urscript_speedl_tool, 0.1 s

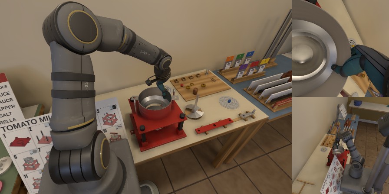R 68 464 500, 33 88 -33, -22 41 88, 9, tips 21 32 103, 15 54 104, 4 52 105. Base. Camera 1409, -4 68 73, 100 6 0

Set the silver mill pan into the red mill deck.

speedl(in_tool([-0.004, 0.000, -0.009, 0.00, 0.21, 0.35]), a=5)
rq_move(150)
set_thumb([-0.006, 0.016, 0.006])
set_index([0.010, -0.018, 0.004])
set_middle([0.000, 0.015, 0.005])
set_base([0.000, 0.000, 0.00])
